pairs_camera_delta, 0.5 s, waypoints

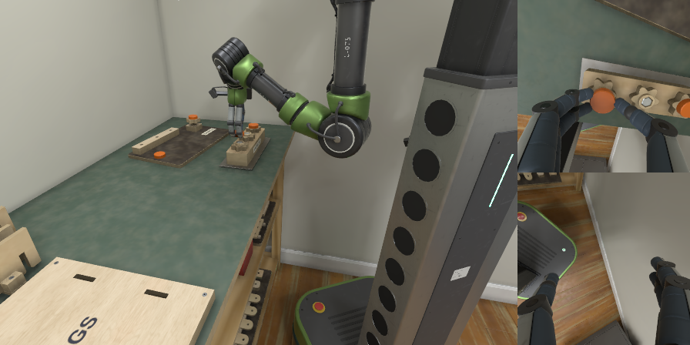R 546 0 1015, 0 63 78, 40 -71 58, 126, tips 0 -75 146, 12 74 147, -12 74 147. L -64 -133 920, -2 87 49, 16 -48 87, 29, tips 0 23 144, 12 -23 146, -12 -23 146. Base. Camera 1241, 0 -89 -47

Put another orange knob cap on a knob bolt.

R: position x=+0 y=+0 z=+0 | L: position x=+3 y=+7 z=+1 rotation rx=-0.9 ry=+0.6 rz=-1.0 grip=-15 thumb thumb_x=+0 thumb_y=-11 thumb_z=-3 index index_x=+0 index_y=+10 index_z=-3 middle middle_x=+0 middle_y=+10 middle_z=-3 | base forward=+0 left=+0 turn_left=+0.0
